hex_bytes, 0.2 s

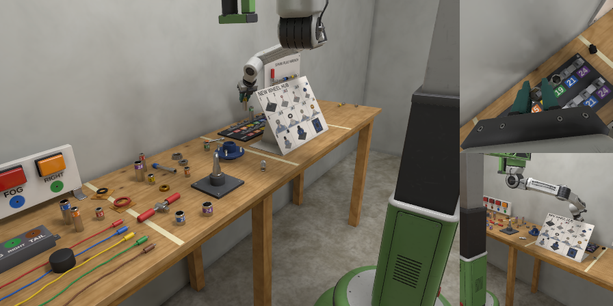R 58 416 1686, -19 82 55, 94 0 33, 23. Base. Camera 567, -2 40 92, 100 5 0

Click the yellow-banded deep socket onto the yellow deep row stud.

7287F5936800800800FEF800800800
